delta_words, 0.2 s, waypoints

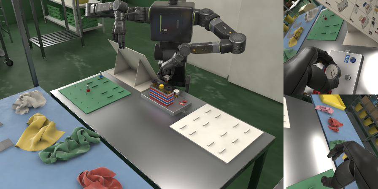R -125 583 1519, 0 100 0, -6 0 -100, 50, tips 15 14 124, 24 79 126, 7 79 126, -10 40 66, -21 39 59. L 148 821 1550, 1 100 0, 100 -1 -4, 34, tips 16 -23 124, 24 -71 126, 6 -72 125, -10 -43 56, -22 -42 51. Base. Camera 968, -1 52 85, 100 2 0

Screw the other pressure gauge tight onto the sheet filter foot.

R right 0 tipaway 0 open 1t500500500m500500500r500500500l500500500 L down 50 cw 4 close 14t501476494i499514497m500511497r500500500l500500500 B500500500
